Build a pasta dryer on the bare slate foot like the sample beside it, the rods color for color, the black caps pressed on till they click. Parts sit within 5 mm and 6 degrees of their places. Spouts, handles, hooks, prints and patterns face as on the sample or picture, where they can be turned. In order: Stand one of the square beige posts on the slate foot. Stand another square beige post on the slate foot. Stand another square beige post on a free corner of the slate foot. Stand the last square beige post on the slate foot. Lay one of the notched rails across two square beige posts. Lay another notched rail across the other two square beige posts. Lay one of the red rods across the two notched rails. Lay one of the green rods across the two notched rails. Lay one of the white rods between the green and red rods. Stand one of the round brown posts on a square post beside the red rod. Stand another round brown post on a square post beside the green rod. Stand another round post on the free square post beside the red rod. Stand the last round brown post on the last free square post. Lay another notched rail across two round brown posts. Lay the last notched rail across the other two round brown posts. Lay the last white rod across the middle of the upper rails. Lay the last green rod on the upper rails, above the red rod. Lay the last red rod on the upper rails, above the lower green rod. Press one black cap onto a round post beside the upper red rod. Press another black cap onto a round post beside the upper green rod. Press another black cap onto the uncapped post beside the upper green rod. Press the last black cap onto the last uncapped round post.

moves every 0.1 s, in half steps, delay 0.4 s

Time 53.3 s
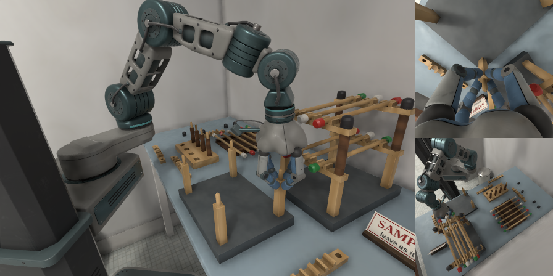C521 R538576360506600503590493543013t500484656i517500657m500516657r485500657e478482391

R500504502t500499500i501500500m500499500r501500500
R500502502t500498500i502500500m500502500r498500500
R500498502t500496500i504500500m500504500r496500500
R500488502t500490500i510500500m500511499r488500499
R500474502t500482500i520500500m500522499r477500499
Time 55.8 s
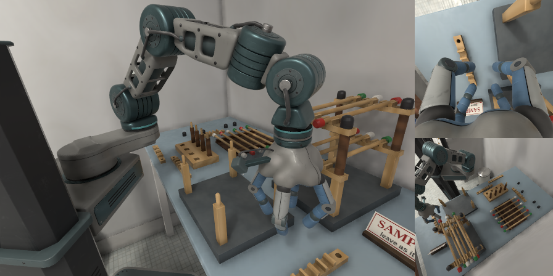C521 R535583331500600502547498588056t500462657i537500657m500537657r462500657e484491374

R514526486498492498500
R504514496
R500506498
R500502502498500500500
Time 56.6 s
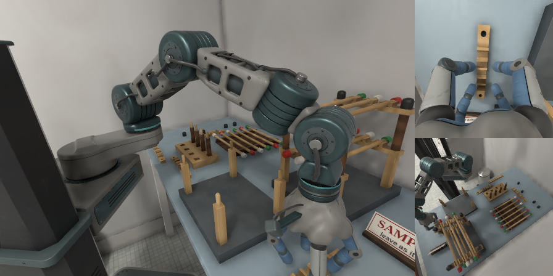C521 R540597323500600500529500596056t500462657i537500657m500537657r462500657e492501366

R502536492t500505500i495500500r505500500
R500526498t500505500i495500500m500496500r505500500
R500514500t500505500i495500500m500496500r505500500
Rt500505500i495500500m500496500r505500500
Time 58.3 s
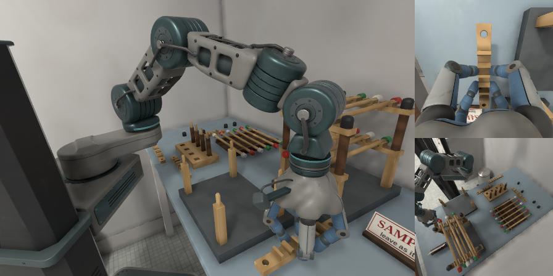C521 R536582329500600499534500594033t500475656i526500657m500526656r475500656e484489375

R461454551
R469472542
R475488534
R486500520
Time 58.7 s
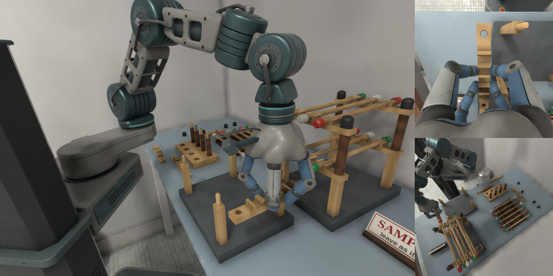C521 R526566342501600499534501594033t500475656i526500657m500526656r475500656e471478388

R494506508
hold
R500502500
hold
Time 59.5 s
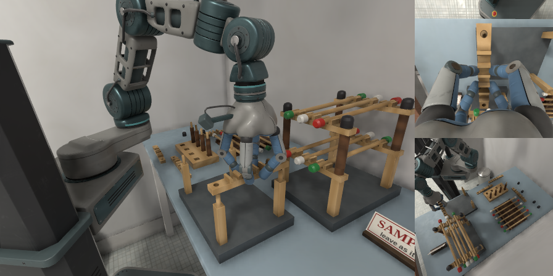C521 R519562351500600500534500594033t500475656i526500657m500526656r475500656e466475394

R502520502
R500526500
R498532500
R500530500
R500524500
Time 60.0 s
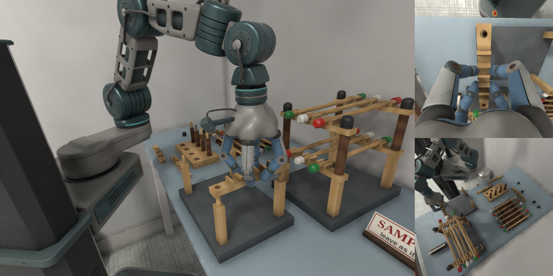C521 R520565351500600500533500594033t500475656i526500656m500526656r475500656e467476394

hold
R500504500
hold
hold
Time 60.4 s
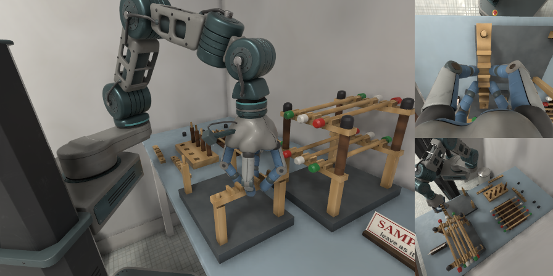C521 R520571351500600500533500594033t500475656i526500656m500526656r475500656e468477392

Rt500510496i483500493m500484493r516500493
R500500500t500501500i501500500m500500499r501500500
R500490500t500498500i502500500m500502500r498500500
R500478500t500496500i504500500m500504500r496500500
R498456502t500491500i508500500m500508500r491500500
R498440510500502500500t500490500i509500500m500510500r489500500
R494442530500508500500m500507500
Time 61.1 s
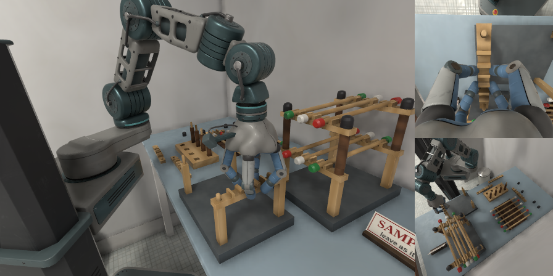C521 R520571351500600500533500594036t500473657i528500657m500528656r473500657e468477393

R487454554500516500500t500497501m500503501r496500501
R479470580500522500500i501500501
R473484596502528500500
R468496604502530500500r501500500
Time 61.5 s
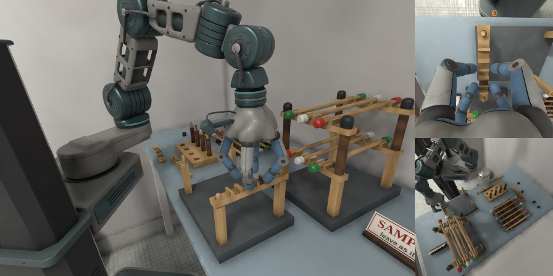C521 R519561353500600500535500594053t500464657i536500657m500536657r464500657e464473396

R464506603500532502500
R460514603500532502500
R460520601502530500500
R459522599502530500500
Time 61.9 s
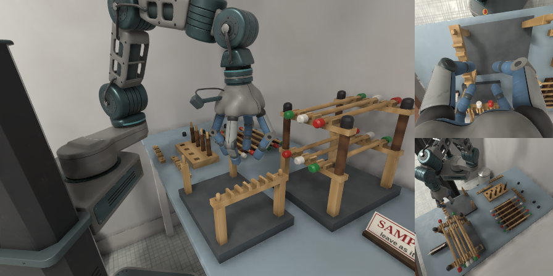C521 R514556371501600500551500586056t500463658i538500658m500538657r462500658e454468408

R455524595500532500500
R451528595500532500500
R449528593502530500500
R449528591502530502500
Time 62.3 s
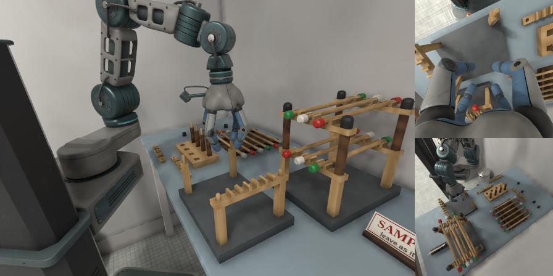C521 R506559393500600500570500572056t500463658i538500658m500538657r462500658e442466418

R445530591502530502500
R443532589500532500500
R441532585500532500500
R437532583502530500500e462506517
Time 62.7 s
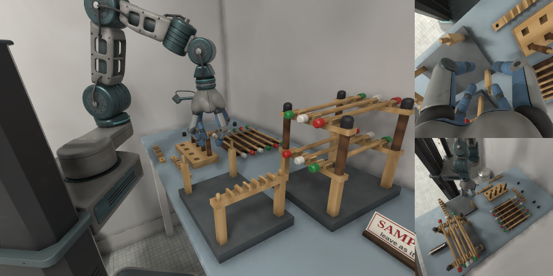C521 R496565414501600500584500554056t500463658i538500658m500538657r463500658e432464424

R435532583502530500500
R433532581500530500500
R431532577500532500500
R429534575502532500500
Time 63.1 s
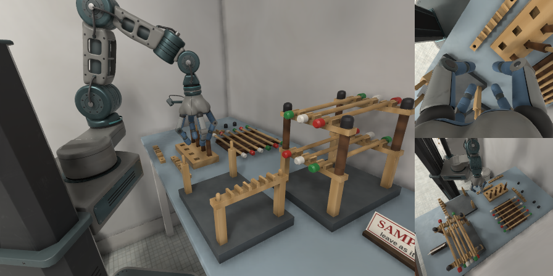C521 R483572433500600499595500532056t500463658i538500658m500538657r463500658e424464428

R425532575502530500500
R423532573502530500500
R423532571502530500500
R421532567500530500500
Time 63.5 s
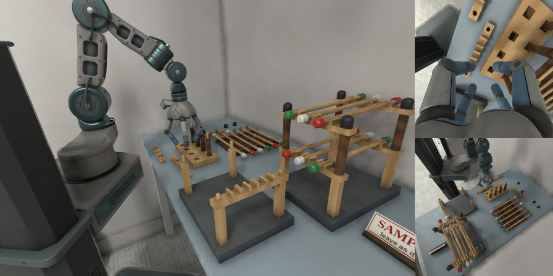C521 R468579450500600499600500510056t500463658i538500658m500538657r463500658e418465432

R419530565500530500500
R425528559502526500500
R433526549502522502500
R447526537502518502500
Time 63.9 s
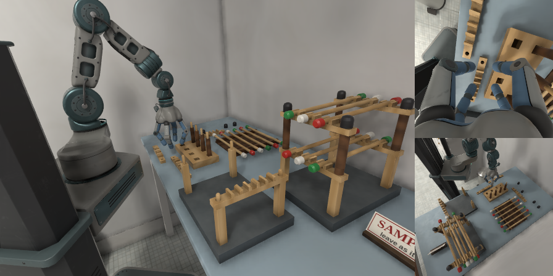C521 R451587466500600500599500487056t500463658i538500658m500538657r463500658e413467439

R462524527502514500500
R480518514
R494512504500502500500
hold
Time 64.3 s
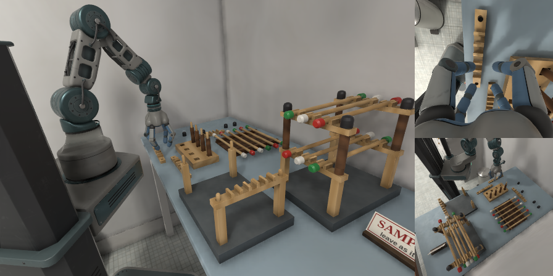C521 R436593478500600499595500469056t500463658i538500658m500538657r463500658e409470445

R502502500
R500500500
hold
R500502500t500506500i494500500m500495500r506500500
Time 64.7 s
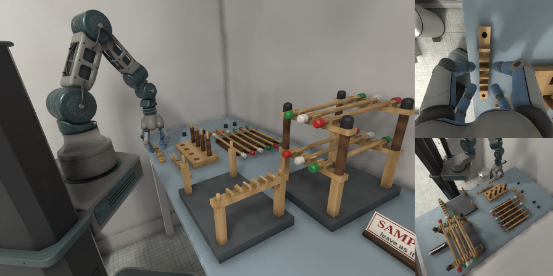C521 R432597481500600500593500464056t500463658i538500658m500538657r463500658e408472448

R500518500
R500534498500502500500t500506500i494500500m500495500
R500534498t500506500i494500500m500495500r506500500
R500524498t500506500i494500500m500495500r506500500
R500514500t500506500i494500500m500495500e502510506
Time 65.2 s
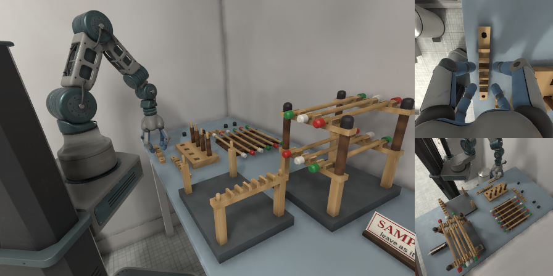C521 R432598481500600500593500464049t500467658i534500658m500535657r466500658e409473449

Rt500501500i499500500m500495500r506500500e498506500
Rt500505498i492500497m500493498r507500497
Rt500514493i479500490m500481491r520500490
R500492500t500522488i467500481m500470483r531500482
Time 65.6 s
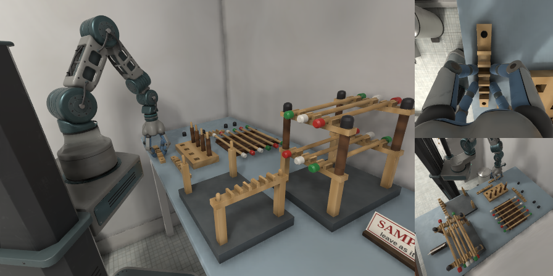C521 R432604480500600500593500464038t500473658i529500658m500530658r472500658e411476452

R500478498t500523488i465500480m500467481r532500481
R506458496500502500500t500521489m500468482
R514438492500506500500
R532428480500516500500
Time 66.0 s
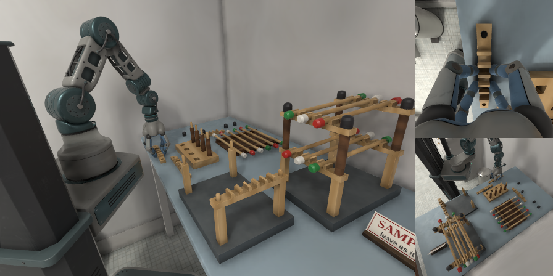C521 R432603481500600500593500464034t500475657i527500657m500527657r475500657e411475451

R550426469500524500500i467500481
R563434459500530502500
R571444453500534502500
R573452447498538500500
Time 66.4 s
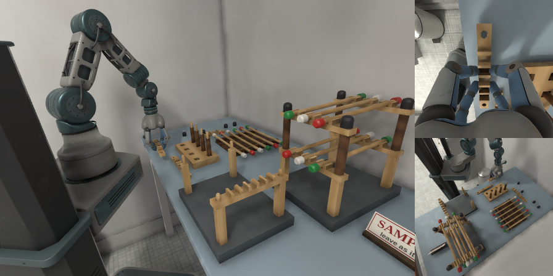C521 R435591478500600500591500458033t500475656i527500657m500527657r475500656e407469443

R573458443498540500500
R573462439498540500500
R571464435500540500500
R567466433500542500500
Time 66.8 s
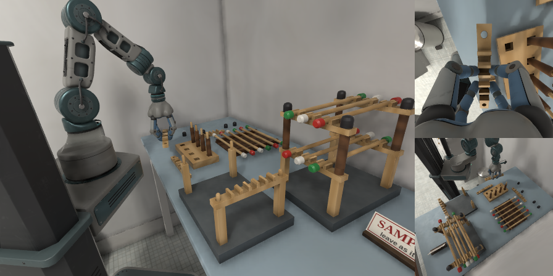C521 R450578468500600500578500437033t500475656i527500657m500527657r475500656e408465434

R565468429498542500500
R563470427498542500500
R561472425500542500500
R557472421500542500500
